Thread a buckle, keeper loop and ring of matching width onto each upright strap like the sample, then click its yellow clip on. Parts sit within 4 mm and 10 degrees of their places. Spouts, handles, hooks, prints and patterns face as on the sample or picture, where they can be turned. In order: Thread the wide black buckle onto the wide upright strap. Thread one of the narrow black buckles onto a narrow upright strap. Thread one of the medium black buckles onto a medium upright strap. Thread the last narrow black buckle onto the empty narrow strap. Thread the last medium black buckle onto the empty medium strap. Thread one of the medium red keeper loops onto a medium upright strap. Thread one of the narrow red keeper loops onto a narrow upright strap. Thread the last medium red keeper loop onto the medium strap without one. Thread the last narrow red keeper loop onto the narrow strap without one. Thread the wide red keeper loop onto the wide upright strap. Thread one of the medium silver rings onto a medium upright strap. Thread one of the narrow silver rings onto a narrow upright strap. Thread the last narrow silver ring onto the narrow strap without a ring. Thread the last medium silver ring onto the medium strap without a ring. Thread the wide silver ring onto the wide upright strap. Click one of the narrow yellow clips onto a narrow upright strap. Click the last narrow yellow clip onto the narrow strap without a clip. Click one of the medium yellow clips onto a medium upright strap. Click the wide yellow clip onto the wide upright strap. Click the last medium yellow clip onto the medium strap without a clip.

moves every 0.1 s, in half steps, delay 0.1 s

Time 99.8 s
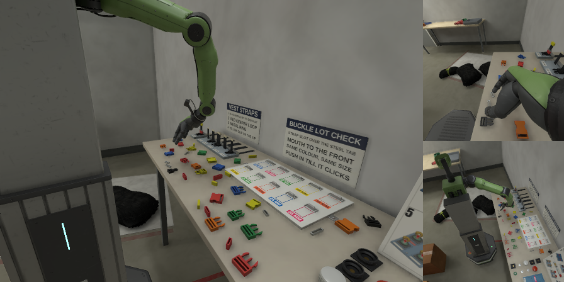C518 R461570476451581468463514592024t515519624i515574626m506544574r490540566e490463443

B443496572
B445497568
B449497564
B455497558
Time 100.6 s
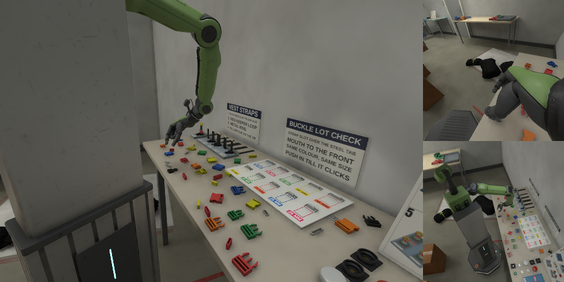C518 R456570468466581453432513572024t515519624i515574626m506544574r490540566e495463448

R500500500
hold
R498500501
hold
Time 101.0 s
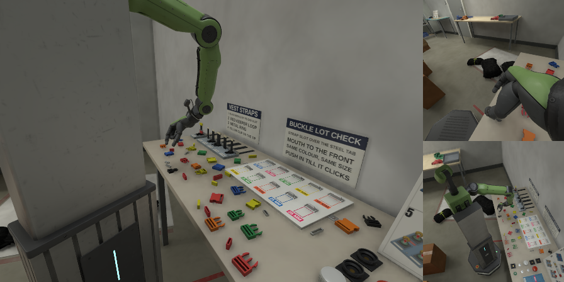C518 R456570468467581452431514571024t515519624i515574626m506544574r490540566e495463448

hold
hold
hold
R497506499503502496500
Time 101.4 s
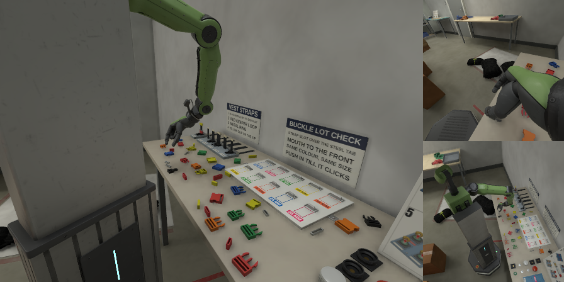C518 R456570468467581452431514571024t515519624i515574626m506544574r490540566e495463448

R496516497506504495500
R495530494512508496500
R490544489517512498500
R486558485521516501500
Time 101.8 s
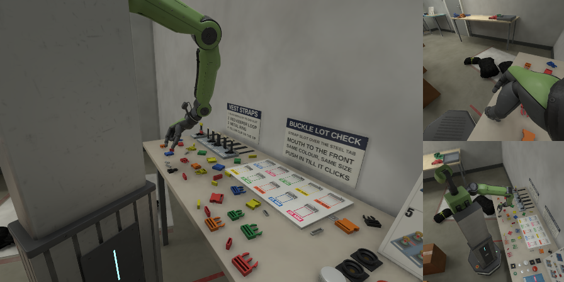C518 R455574468467584457434512574024t515519624i515574626m506544574r490540566e496465445

R485568483522516500500
R486564487519512493500
R492554493513508486500
R497540499509506487500
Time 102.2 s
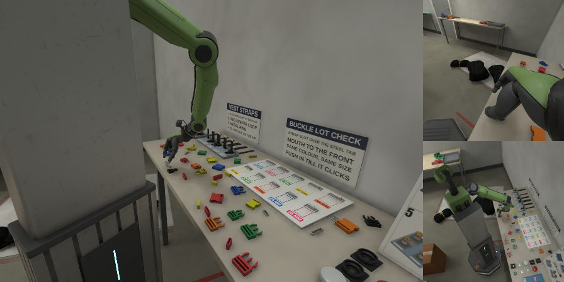C518 R452587465465590475443501582024t515519624i515574626m506544574r490540566e494479431

R498528501505504488500
R498514501
hold
hold
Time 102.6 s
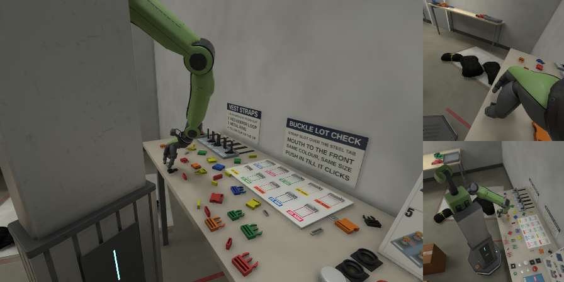C518 R452594465471594480446501584024t515519624i515574626m506544574r490540566e492484427

hold
hold
R508500503504496498500
R518500504504494495500
R521500505504494495500
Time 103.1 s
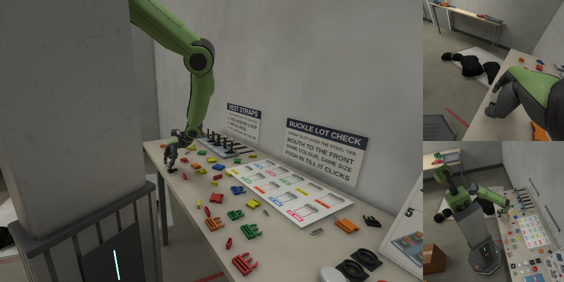C518 R453594466473594481444500583024t515519624i515574626m506544574r490540566e492484427

R520500503504494495500
R511500503
hold
hold
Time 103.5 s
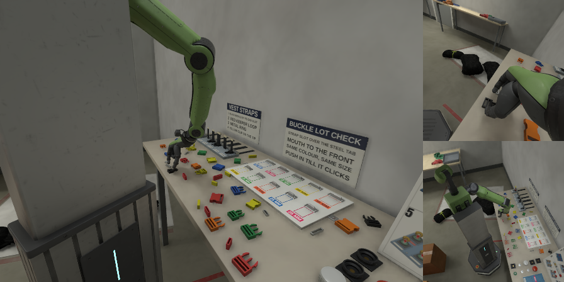C518 R457594467476595482441500581024t515519624i515574626m506543574r490540566e492483428

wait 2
R500506500501500497500
R500514500504500494500
R499520498505502493500
R497524499505502493500
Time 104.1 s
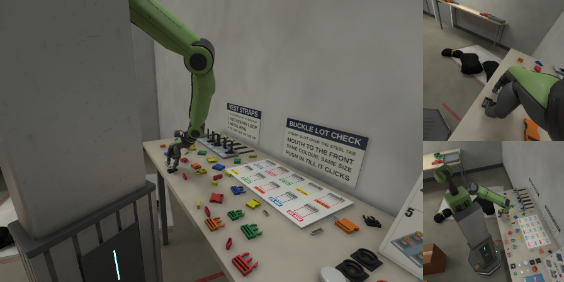C518 R457596467478596484441500581024t515519624i515574626m506543574r490540566e491484428

R497522499504502494500
R499518498504502494500
hold
hold
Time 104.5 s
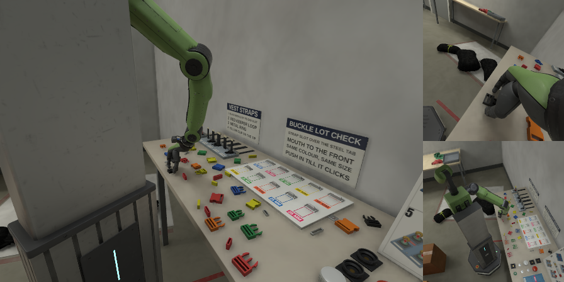C518 R457600467482598487443500582024t515519624i515574626m506544574r490540566e489488425

hold
Rt500506500i500494500
hold
Rt500506500i500494500
Rt500505500i500494500
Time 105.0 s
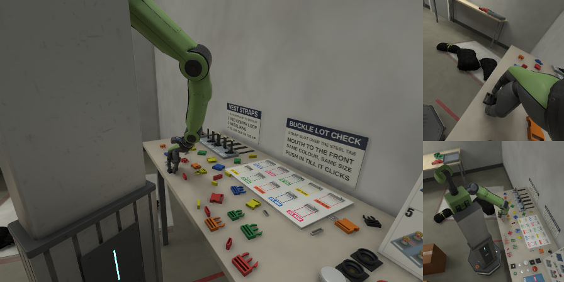C518 R457601467483598487443501582018t515523625i515570626m506543574r490540566e489489425

R500500500t500504500i500494500
Rt500504500i500494500
Rt500504499i500495499
Rt501512497i502487496m500500498r500500498
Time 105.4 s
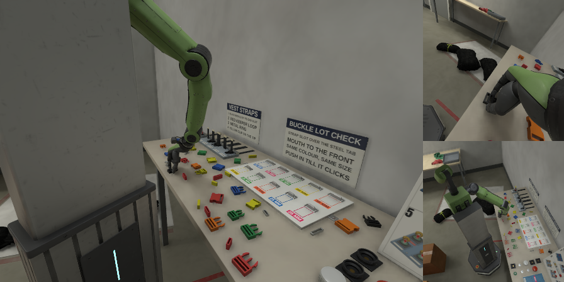C518 R457601467483598487443501582012t515527625i515565626m506543574r490540566e489489425

Rt502521493i503480492m500500497r500500497
Rt502523492i504478491m500500497
Rt502524492i504478492m500500497r500500497
Rm500500497r500500497
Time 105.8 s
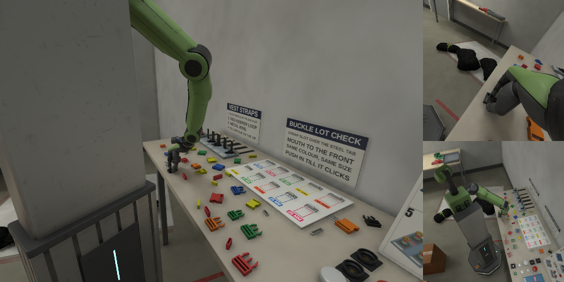C518 R457601467483598487443501582010t515528624i515564625m506544571r490540563e489489425

Rm500500497
Rm500500497r500500497
hold
R500490500498500501500m500500497r500501497
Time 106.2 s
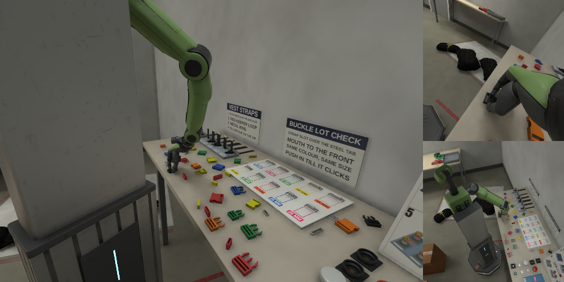C518 R457601467483598487443501582010t515529624i516564625m506544567r490540560e489489425

R501472502494498501500
R502444508488496499500t503523492m500500497r500501498
R499418516479496497500
R496410527471496504500
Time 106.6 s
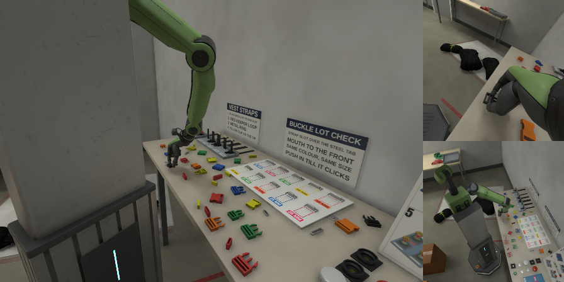C518 R457592468483597480441506581010t515529624i516564626m506544564r490541557e493482429

R491416540470498515500i503477491m500501499r500501499
R490422559471498526500
R492424576474500533500
R488430591481506532500
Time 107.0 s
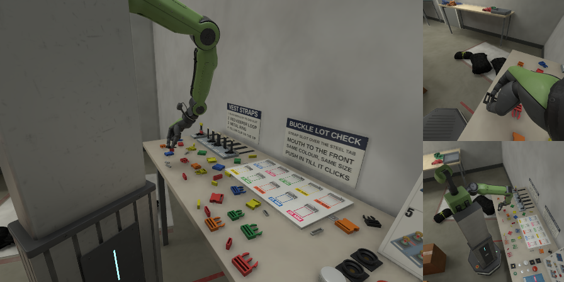C518 R455573478472587459438516577010t515529624i515564625m506545563r490542556e494464449

R481438604488510524500
R474446612494514514500
R471452616499518507500
R470458618506522504500
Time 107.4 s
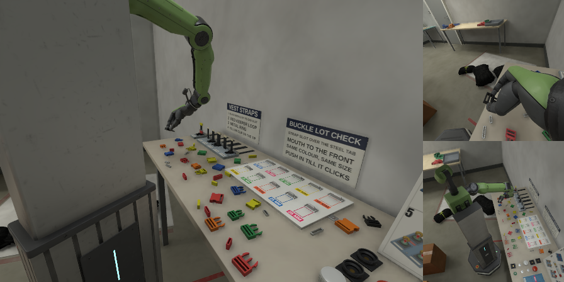C518 R449559501456578455442514581010t515529624i515564625m506545563r490542556e488462461

R472462617509526500500
R477462617511530499500
R479464618515532499500
R482464619517536498500
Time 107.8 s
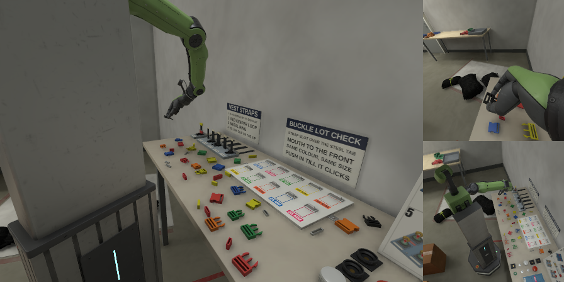C518 R443550527448580470459508591010t515529624i515564625m506545563r490542556e482462468

R487462619518540500500
R493460618520546499500
R501458616521550501500
R508456613521554503500
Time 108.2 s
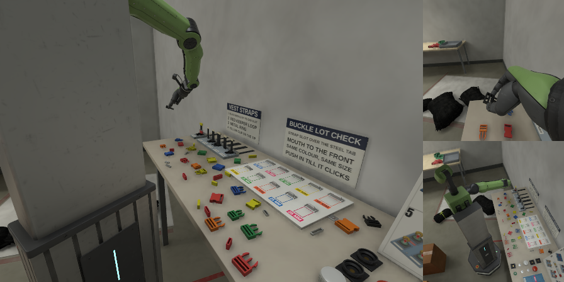C518 R440541555443582498490495599010t515529624i515564625m506545563r490542556e477462472

R517456608521560505500
R525458597520566508500
R531464583518568509500
R534472563515570508500
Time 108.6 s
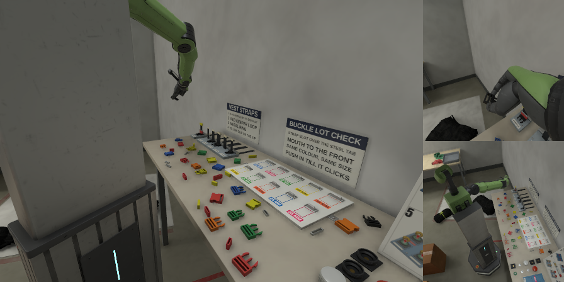C518 R445531579447577536536482592010t515529624i515564625m506545563r490542556e473465475

R533484544511572508500
R530496523506572508500
R521508503499570507500
R508518480493570508500
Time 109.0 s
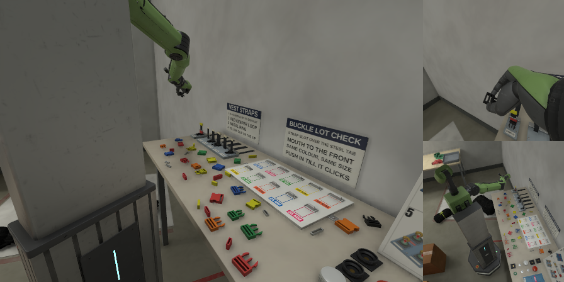C518 R453528588469570564578481559010t515529624i515564625m506545563r490542556e467472476

R492528457486570507500
R472532436479566506500
R451534417471560506500
R434530406467554506500
